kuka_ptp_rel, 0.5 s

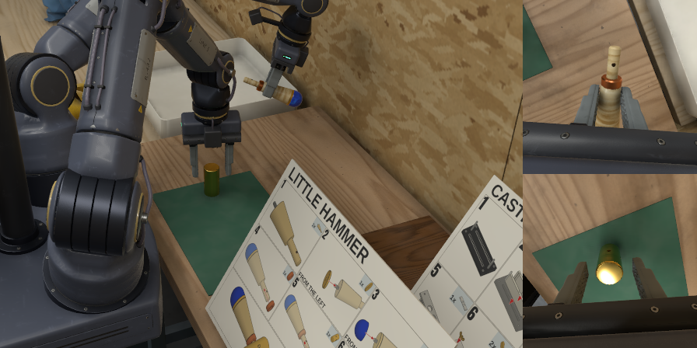R joints -64 63 -25 93 13 43 145, 361 133 61, -1 0 -100, 96 -28 -1, 54. L joints 15 56 31 61 -50 95 -8, 549 270 137, -30 16 -94, 47 88 -1, 26. Torso joints 576. Base. Camera -95 -1051 917, 36 75 -56, 91 -42 2

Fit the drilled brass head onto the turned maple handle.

R: PTP_REL {A1 -2.32, A2 11.21, A3 -4.68, A4 -20.22, A5 -2.85, A6 28.73, A7 10.89}
R: GRIP(50.5)
L: PTP_REL {A1 -0.01, A2 0.01, A3 0.00, A4 -0.05, A5 0.00, A6 0.02, A7 -0.03}
L: GRIP(0.0)
